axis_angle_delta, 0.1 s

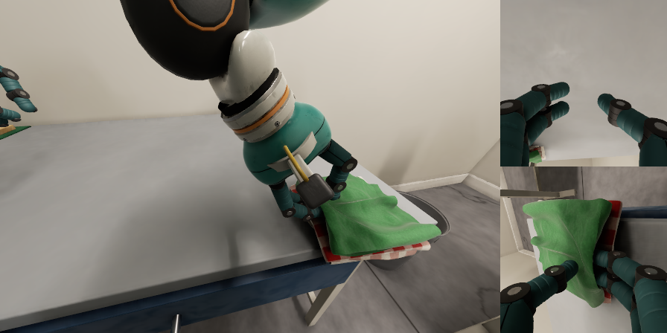R 334 -150 813, 1 -60 -80, 1 80 -60, 10, tips 0 -14 145, 12 13 146, -12 13 146. L 545 315 904, 10 -34 -94, 99 4 9, 30, tips 0 24 146, 12 -23 147, -12 -23 147. Base. Head -11 34. Camera 189 -18 981, 81 -16 -57, -20 -98 0

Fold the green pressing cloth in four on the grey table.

right position: 0.1 1.3 0.2; rotation: 0.72 -0.68 0.12 0.1; gripper: 2.2; thumb: 0.0 -0.6 0.1; index: 0.0 0.6 0.0; middle: 0.0 0.5 0.1
left position: 0.0 0.0 0.1; rotation: -0.21 -0.98 0.04 0.1; gripper: 3.0; thumb: 0.0 0.0 0.0; index: 0.0 0.0 0.0; middle: 0.0 0.0 0.0
base: 0.0 0.0 0.0
